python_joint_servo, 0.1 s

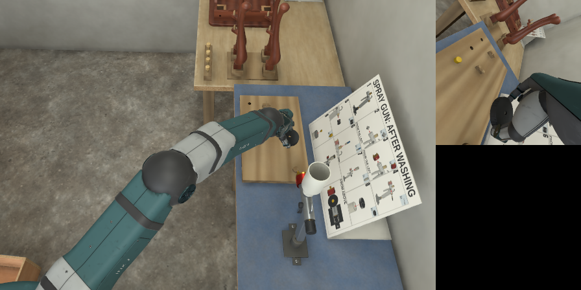R joints 33 60 60 15 -37, 704 -430 927, -2 -42 -91, 100 -8 1, 33, tips 15 14 124, 15 80 126, 6 45 63. Torso joints 650. Base. Camera 38 -293 1831, 55 7 -83, 16 -99 2
arm.servo_j([0.578, 1.051, 1.053, 0.269, -0.648])
arm.gripper.move(0.033)
arm.move_thumb(0.015, 0.014, 0.124)
arm.move_index(0.015, 0.080, 0.126)
arm.move_middle(0.006, 0.045, 0.063)
torso.move(0.650)
base.move(0.000, 0.000, 0.000)

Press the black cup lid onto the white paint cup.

arm.servo_j([0.603, 0.866, 1.218, 0.298, -0.645])
arm.gripper.move(0.018)
arm.move_thumb(0.016, 0.031, 0.122)
arm.move_index(0.016, 0.063, 0.123)
